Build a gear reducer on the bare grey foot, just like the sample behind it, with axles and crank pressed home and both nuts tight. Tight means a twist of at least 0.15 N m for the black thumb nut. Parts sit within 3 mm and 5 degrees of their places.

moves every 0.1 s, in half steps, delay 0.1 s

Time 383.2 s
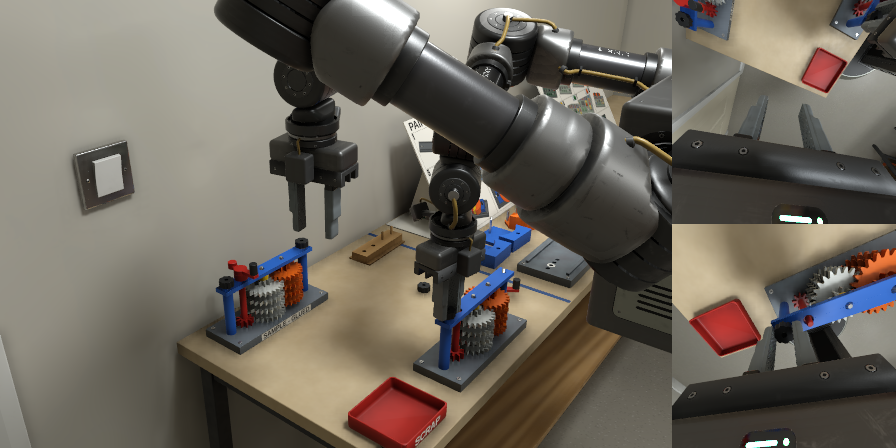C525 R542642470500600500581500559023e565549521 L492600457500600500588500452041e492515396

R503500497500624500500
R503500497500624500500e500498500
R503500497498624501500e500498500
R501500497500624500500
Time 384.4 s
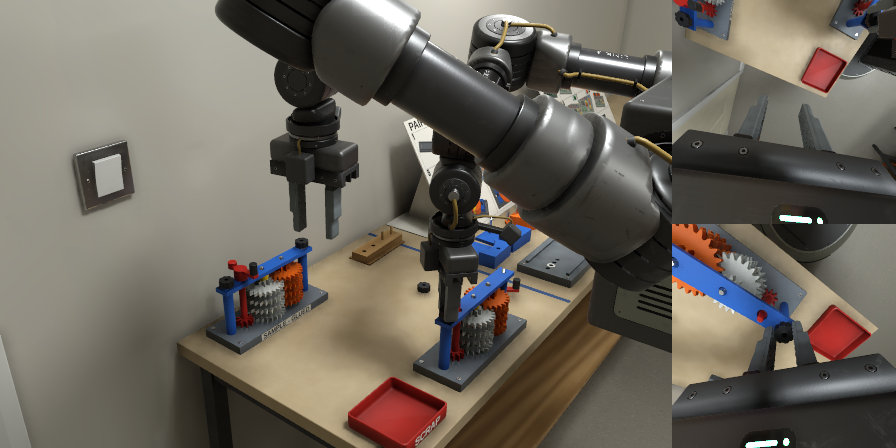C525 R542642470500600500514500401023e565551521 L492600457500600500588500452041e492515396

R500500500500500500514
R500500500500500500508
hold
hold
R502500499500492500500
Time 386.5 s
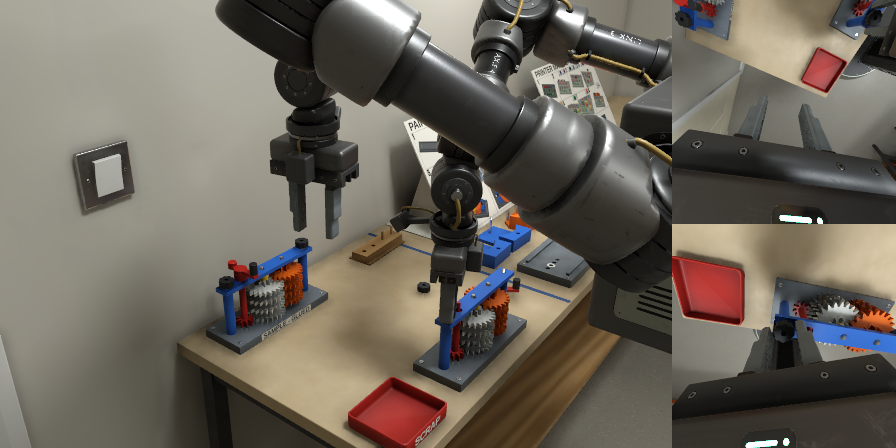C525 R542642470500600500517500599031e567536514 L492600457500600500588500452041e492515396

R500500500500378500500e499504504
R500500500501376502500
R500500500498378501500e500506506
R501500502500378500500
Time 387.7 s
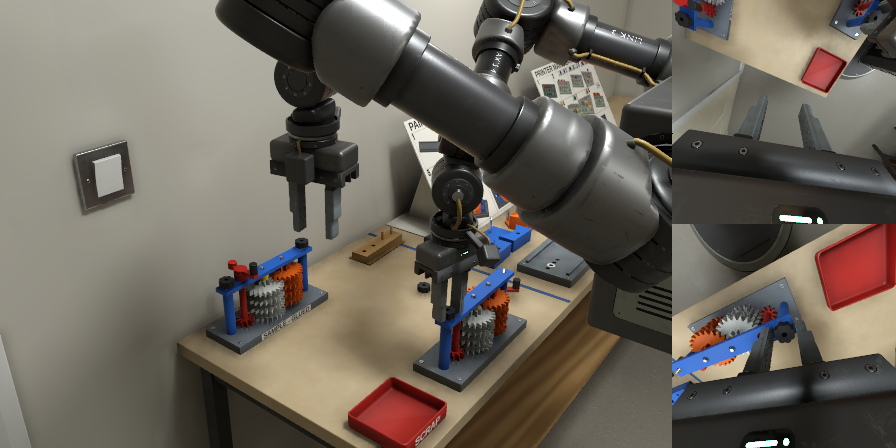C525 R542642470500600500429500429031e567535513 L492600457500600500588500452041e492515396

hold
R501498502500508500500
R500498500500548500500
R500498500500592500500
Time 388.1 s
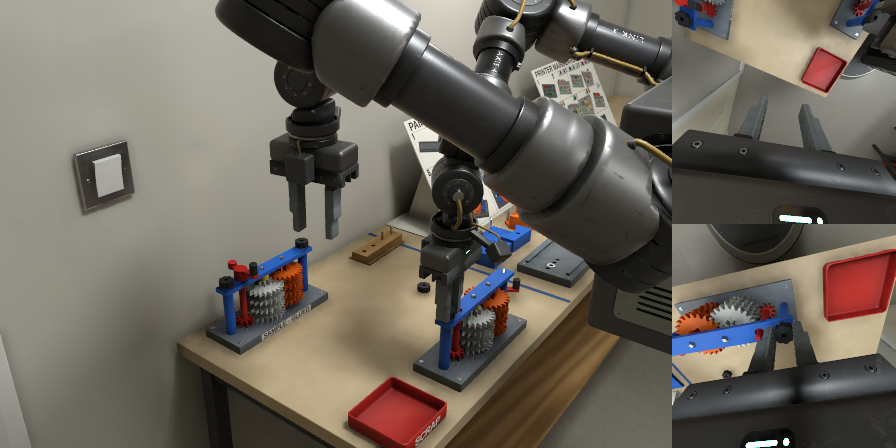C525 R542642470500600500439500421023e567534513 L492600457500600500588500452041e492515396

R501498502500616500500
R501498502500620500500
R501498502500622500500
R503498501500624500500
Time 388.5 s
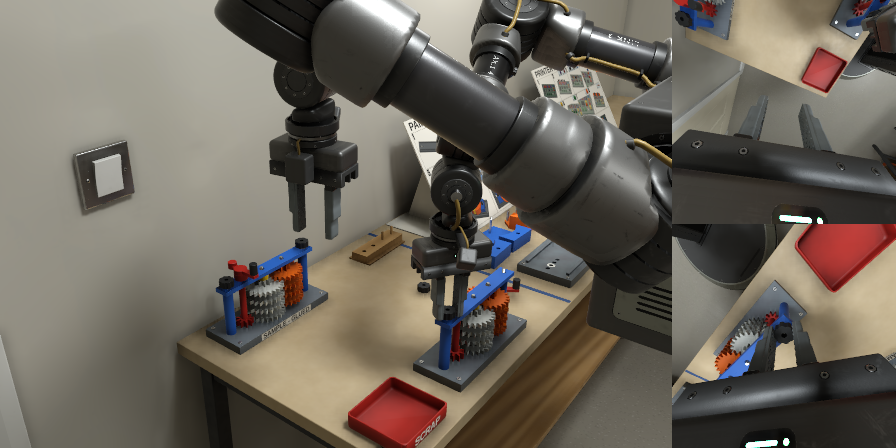C525 R542642470500600500402500480023e566539516 L492600457500600500588500452041e492515396

R503498501500624500500
R503498501500622500500
R503498501500622500500
R504498501500622500500
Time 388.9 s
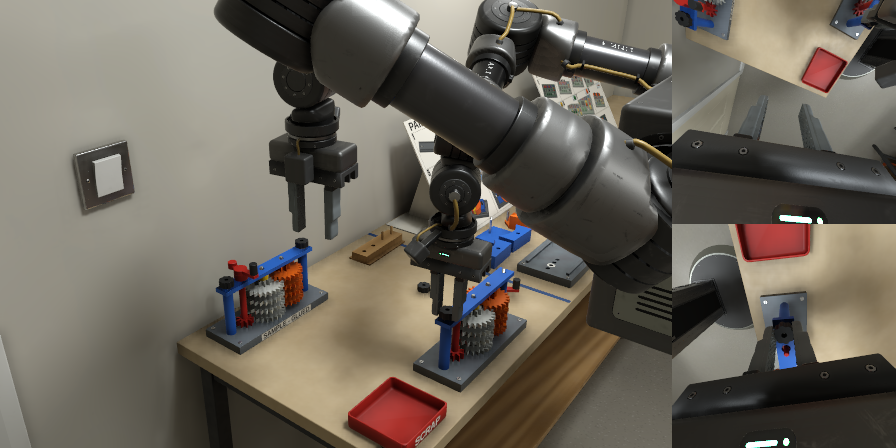C525 R542642470500600500420500560023e566545519 L492600457500600500588500452041e492515396

R504498501500620500500e499522509
R504498501500620500500e500512506
R504498501500622500500e500500500
R504500499498622501500e501500502
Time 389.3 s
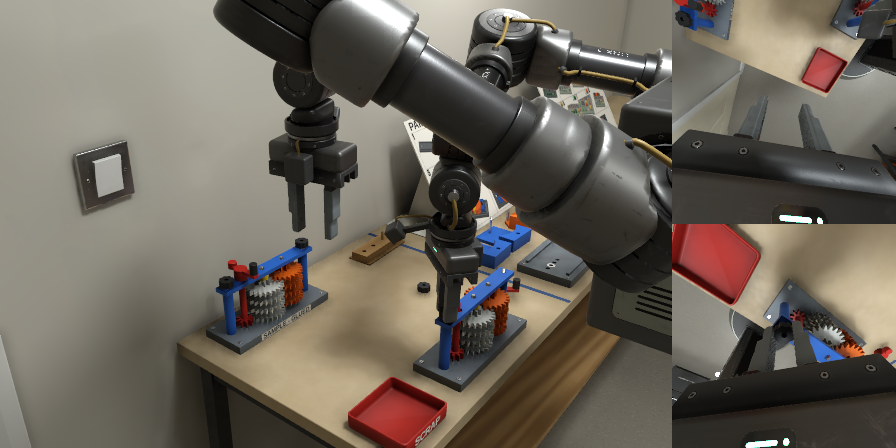C525 R542642470500600500492500600023e565549521 L492600457500600500588500452041e492515396

R504500499498624501500e501492497
R504498499498622501500
R504498499498622501500e501506504
R504498499498622501500e500498500
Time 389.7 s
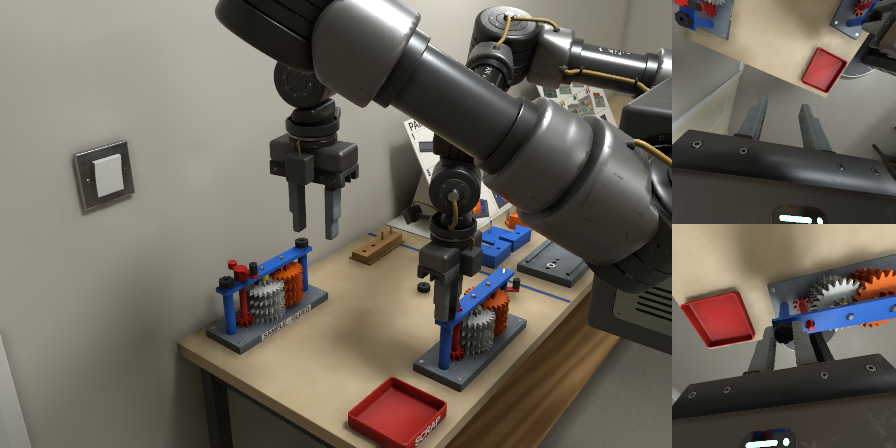C525 R542642470500600500570500572023e566549521 L492600457500600500588500452041e492515396

R503500497498624501500e500496500
R503500497498622501500e500500500
R503498497498622501500e501500502
R501498497500622500500
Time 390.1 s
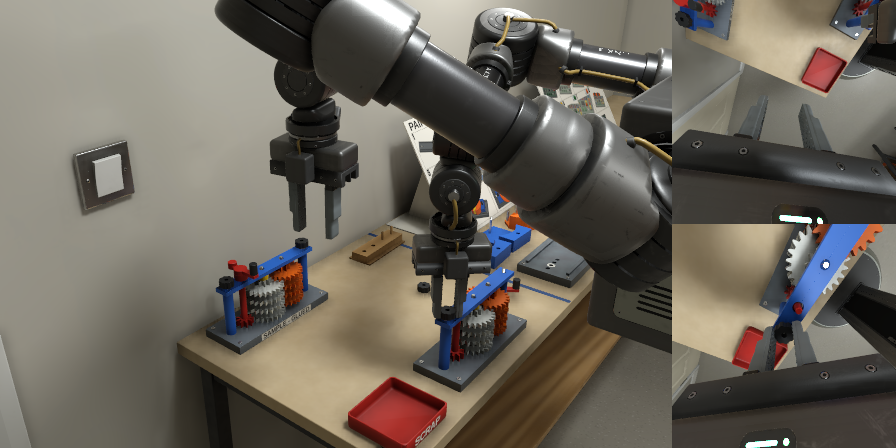C525 R542642470500600500600500495023e565549521 L492600457500600500588500452041e492515396

R501498497500622500500e500500500
R501498497500622500500e501492496
R501500497500624500500
R501500497500614500500
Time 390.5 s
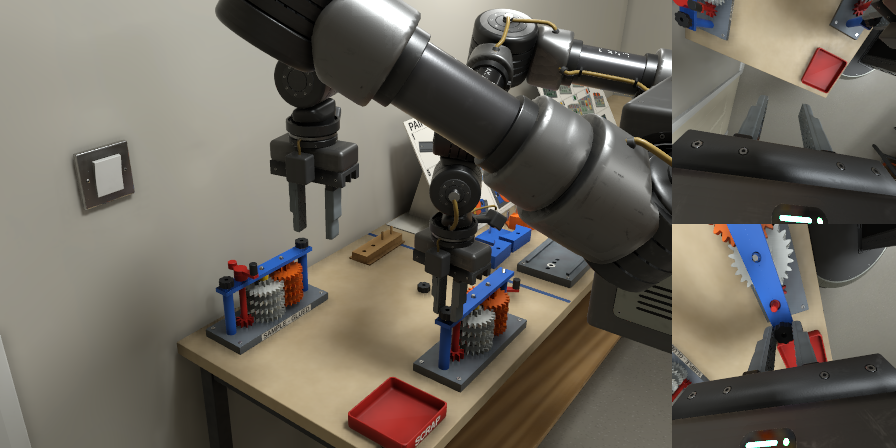C525 R542642470500600500562500422023e565549521 L492600457500600500588500452041e492515396

R499498498500574500500
R500498500500532500500
hold
hold
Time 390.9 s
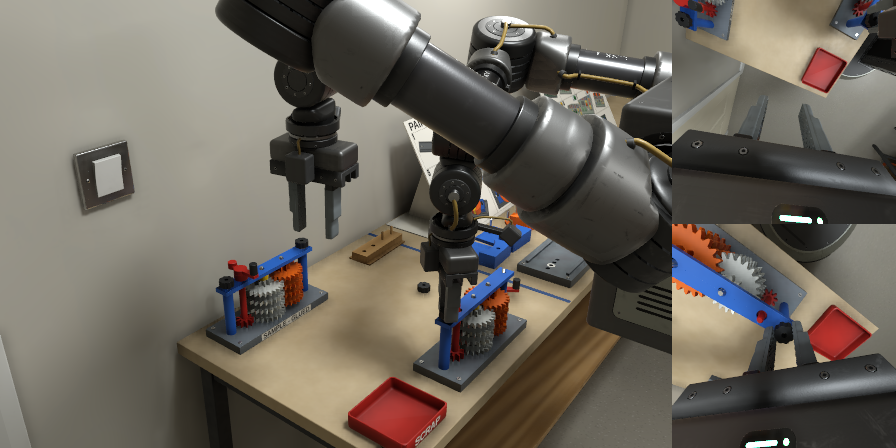C525 R542642470500600500513500401023e565552522 L492600457500600500588500452041e492515396

hold
R500498500500498500515
R500498500500498500508
hold
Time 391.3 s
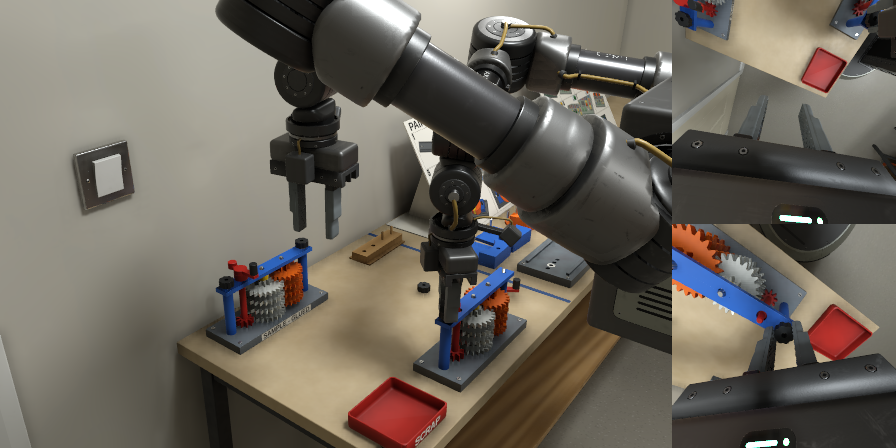C525 R542642470500600500512500401023e565552522 L492600457500600500588500452041e492515396

hold
hold
hold
R500500500500476500500
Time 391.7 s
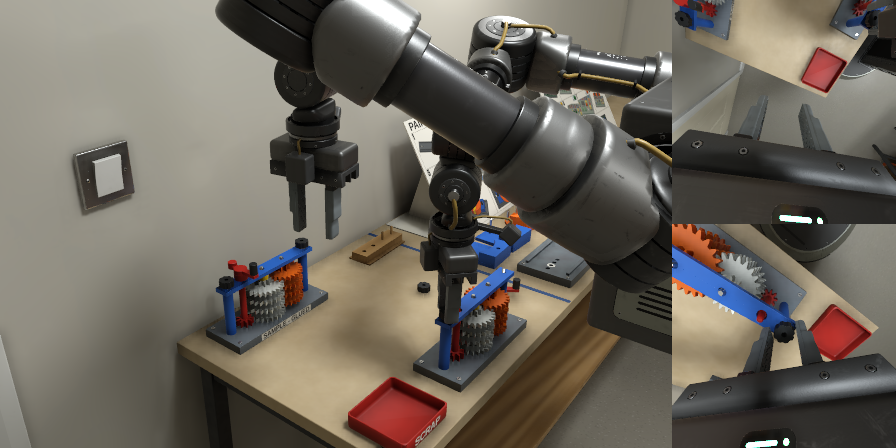C525 R542642470500600500513500401031e565552522 L492600457500600500588500452041e492515396

R500500500500430500500e501484496
R502500499500394500500
R502500499500378500500e501472491
R502500499500378500500
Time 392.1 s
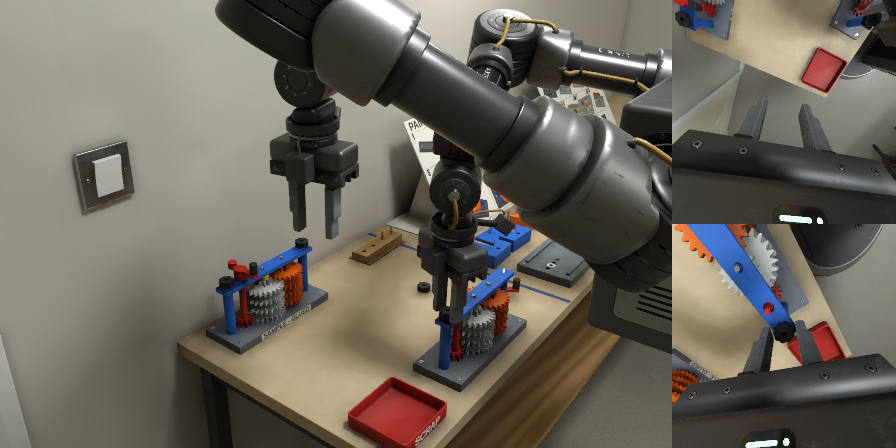C525 R542642470500600500559500419031e565549521 L492600457500600500588500452041e492515396

R500498500500378500500e503470489
R500500500500378500500
R500500500500378500500
R500500500498376501500e504470486
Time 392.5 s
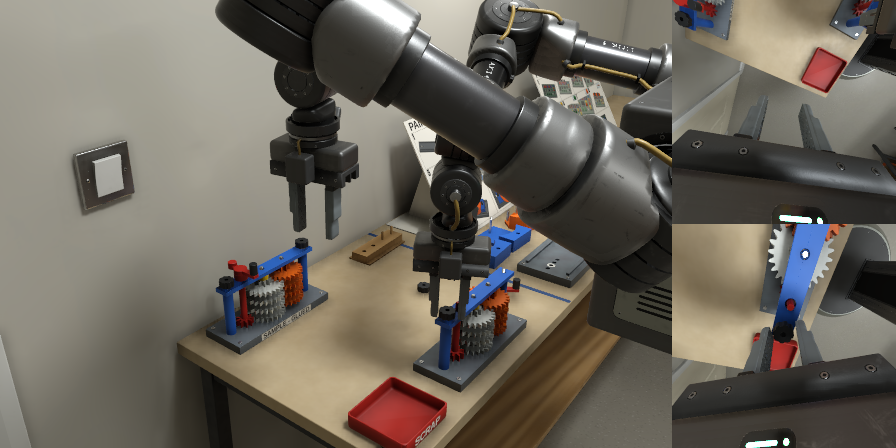C525 R542642470500600500600500491031e566544519 L492600457500600500588500452041e492515396

R500500500498376501500
R500498500500380500500
R502498499500380500500
R500498500500378500500e501486491
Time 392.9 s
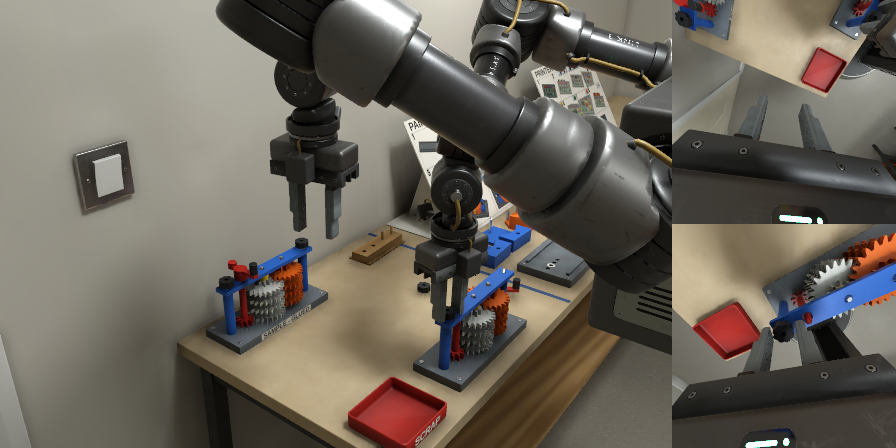C525 R542642470500600500573500568031e566539516 L492600457500600500588500452041e492515396

R500500500500376500500
R500500500500376500500e500500500
R500500500500378500500e499504504
R500500500498378501500
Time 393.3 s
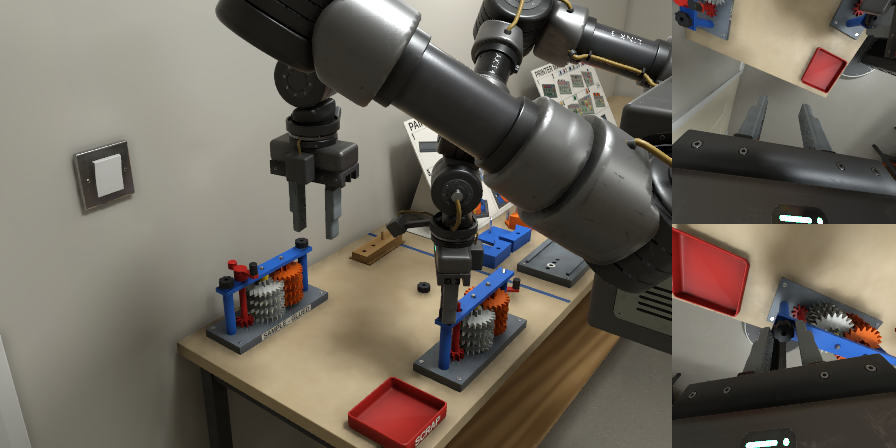C525 R542642470500600500496500600031e567536514 L492600457500600500588500452041e492515396

R501500502500378500500e501500502
R502500499500378500500
R501500497500378500500e499506504
R500498500500378500500
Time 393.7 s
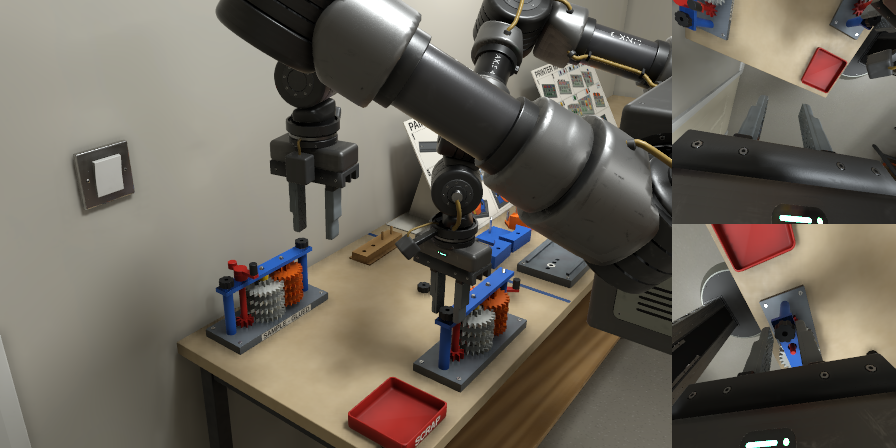C525 R542642470500600500423500564031e567537514 L492600457500600500588500452041e492515396

R500500500500378500500e498510507
R501500502500380500500
R500500500500378500500e499504504
R500500500500378500500
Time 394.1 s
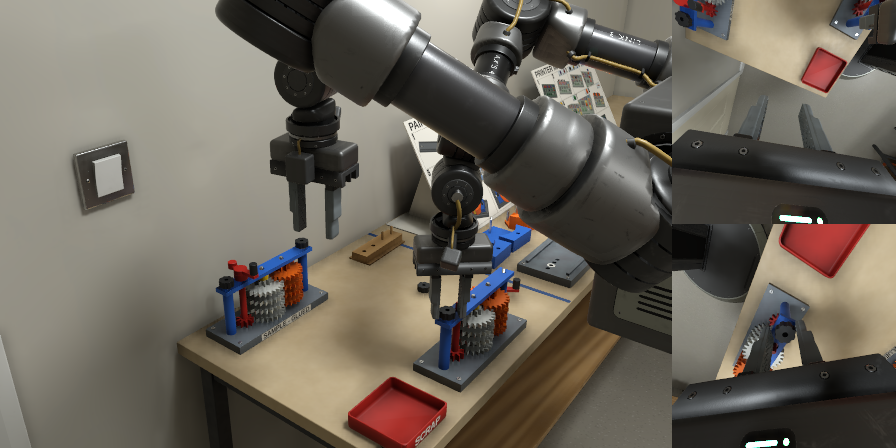C525 R542642470500600500401500485031e567537514 L492600457500600500588500452041e492515396

R500500500500378500500
R500500500500402500470
R500498500500448500500
hold
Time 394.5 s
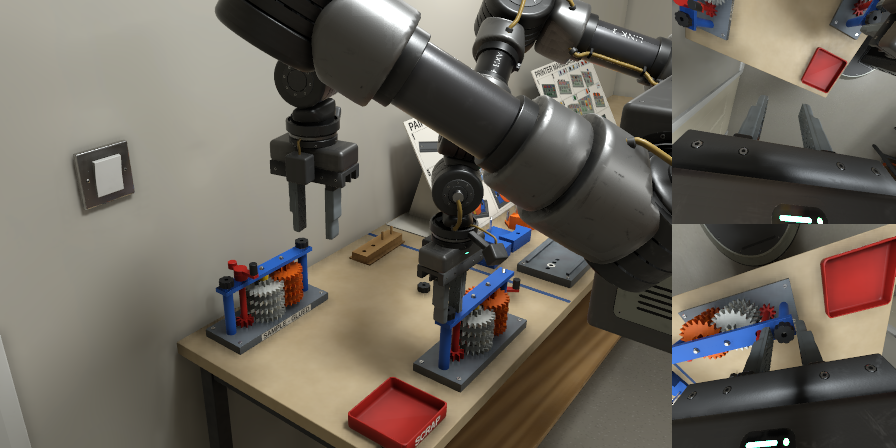C525 R542642470500600500437500422025e567535513 L492600457500600500588500452041e492515396

hold
R501500502500526500500
R501500502500572500500
R501500502500608500500
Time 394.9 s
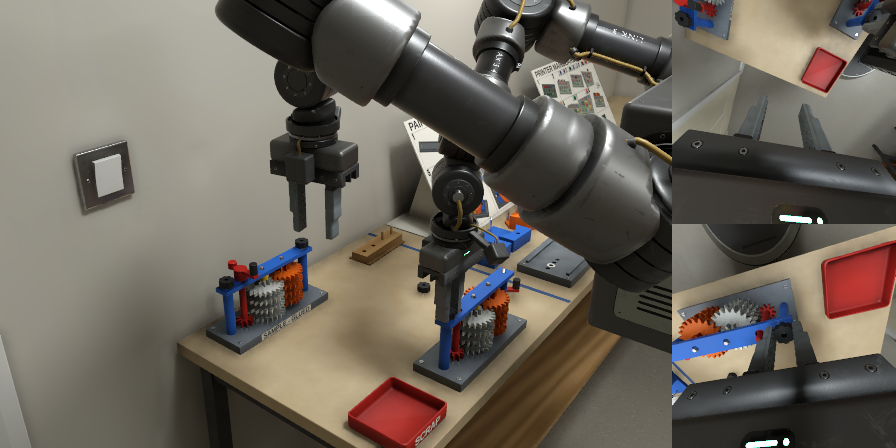C525 R542642470500600500430500428023e567535513 L492600457500600500588500452041e492515396

R501500502500620500500
R501500502500622500500
R503500501500622500500
R503500501500622500500
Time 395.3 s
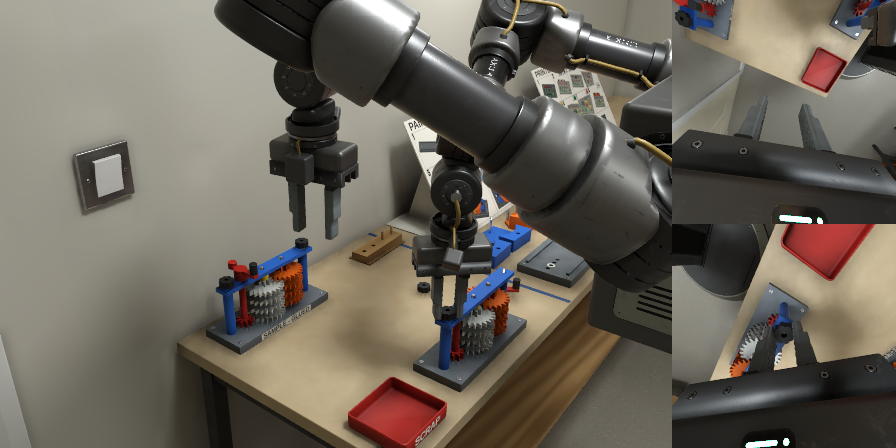C525 R542642470500600500400500502023e566540516 L492600457500600500588500452041e492515396

R503500501500622500500
R503500501500622500500
R504500501500622500500
R504500501500624500500
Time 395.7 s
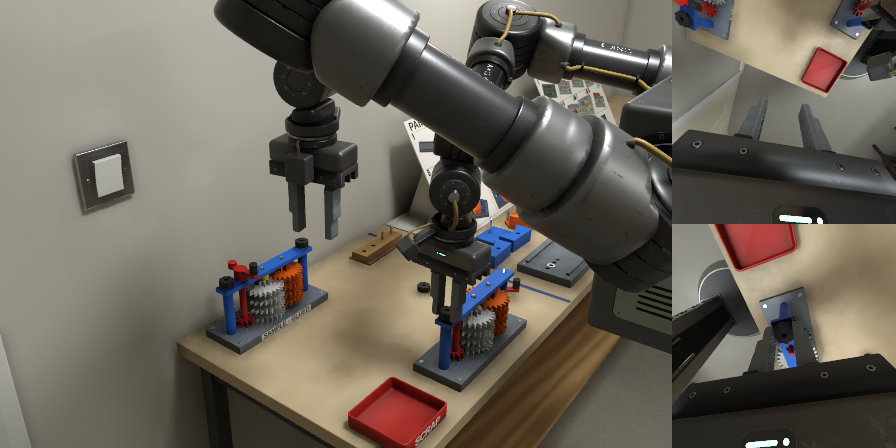C525 R542642470500600500435500576023e566546519 L492600457500600500588500452041e492515396

R504500501498624501500e500524513
R504500501498622501500e502502506
R504500501500620500500
R504500499499622498500e501494497
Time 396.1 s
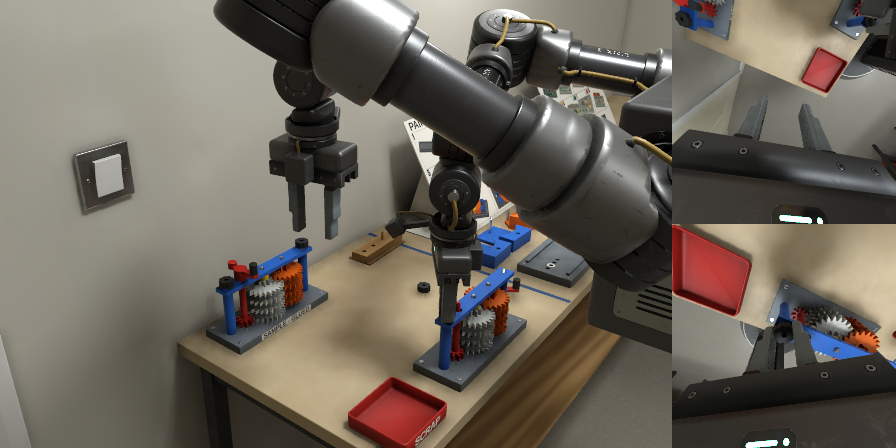C525 R542642470500600500514500599023e565549521 L492600457500600500588500452041e492515396

R504500499498624501500e501494497
R504500499498620501500
R504500499498620501500e500506506
R503500497498620501500e500500500
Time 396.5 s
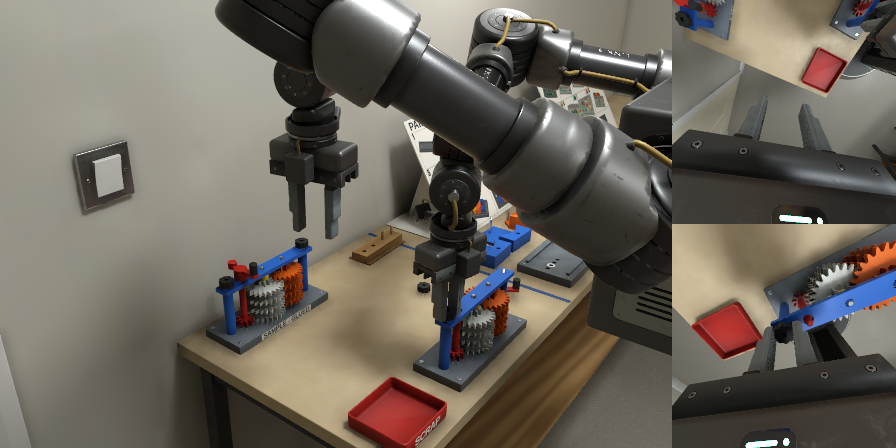C525 R542642470500600500583500555023e566549521 L492600457500600500588500452041e492515396

R503500497498622501500
R503500497498624501500e501500502
R503500497498624501500
R501500497500622500500e500496500
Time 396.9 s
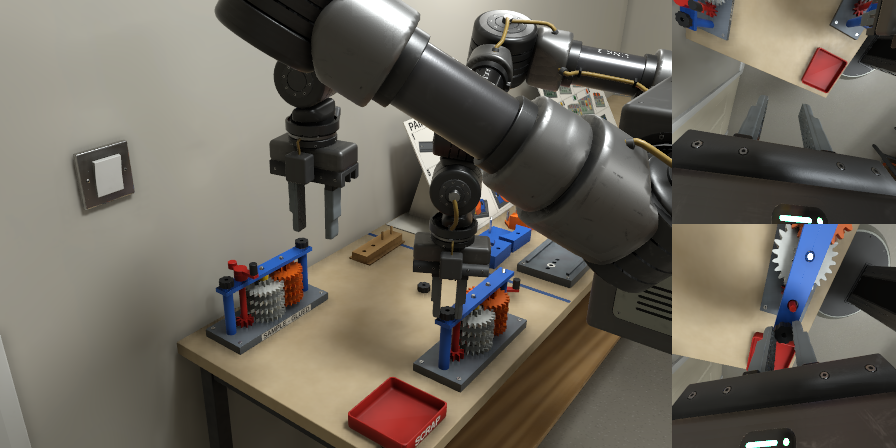C525 R542642470500600500597500474023e565550521 L492599457500600500588500452041e492515396

R501500497500622500500e501494496
R501500497500620500500
R501500497500622500500
R499500498500598500500
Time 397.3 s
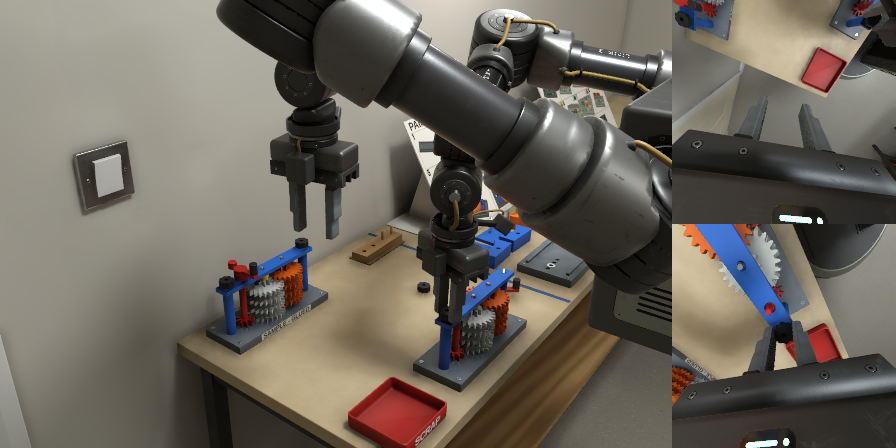C525 R542642470500600500545500411023e565550521 L492600457500600500588500452041e492515396

R499500498500552500500
hold
hold
hold
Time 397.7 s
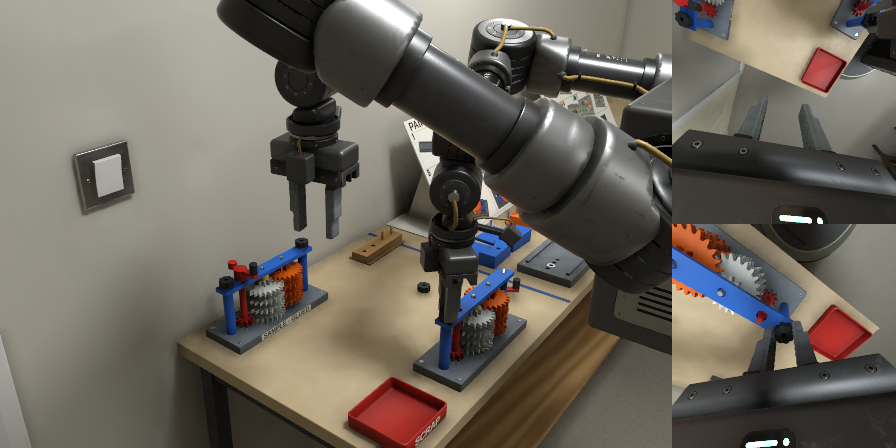C525 R542642470500600500513500401023e565553522 L492600457500600500588500452041e492515396

R500500500500500500515
R500500500500500500508
hold
hold
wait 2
